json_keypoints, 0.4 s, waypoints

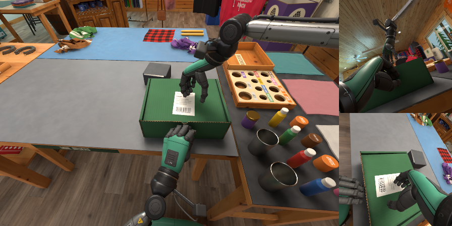R 516 -35 143, -23 -10 -97, 62 75 -23, 55, tips 15 12 124, 21 82 125, 4 81 125, -12 82 121, -28 84 109. L 405 -35 66, 80 -40 -45, -50 -2 -87, 7, tips 15 -36 125, 21 -58 125, 4 -58 125, -12 -59 122, -27 -61 109. Base. Head 6 40. Camera 149 8 469, 65 7 -75, 10 -100 -1
{"right": {"points": [544.1, -22.8, 259.2, 492.9, -62.6, 151.6, 539.4, -6.8, 134.7], "thumb": [15.2, 12.0, 124.1], "index": [20.8, 81.7, 125.4], "middle": [4.3, 81.4, 125.3], "ring": [-12.1, 82.0, 121.4], "little": [-27.6, 83.8, 109.4]}, "left": {"points": [309.1, 12.3, 119.5, 398.5, -35.5, 53.9, 412.2, -34.9, 77.8], "thumb": [14.8, -35.7, 124.6], "index": [20.9, -58.0, 125.5], "middle": [4.0, -58.5, 125.4], "ring": [-12.4, -59.2, 121.9], "little": [-27.4, -61.1, 109.1]}, "base": [0.0, 0.0, 0.000], "head": [0.097, 0.701]}

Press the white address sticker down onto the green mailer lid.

{"right": {"points": [569.9, -29.5, 248.5, 516.2, -65.4, 140.7, 567.2, -13.5, 123.9], "thumb": [15.3, 11.9, 123.8], "index": [21.3, 81.8, 125.7], "middle": [4.3, 81.3, 125.3], "ring": [-12.2, 81.8, 121.3], "little": [-27.8, 84.7, 109.4]}, "left": {"points": [309.3, 12.4, 119.4, 398.5, -35.6, 53.5, 412.3, -35.0, 77.6], "thumb": [15.0, -34.8, 125.2], "index": [20.8, -58.1, 125.8], "middle": [4.0, -58.7, 125.5], "ring": [-12.4, -59.1, 121.9], "little": [-27.3, -61.0, 109.1]}, "base": [0.0, -0.1, 0.000]}
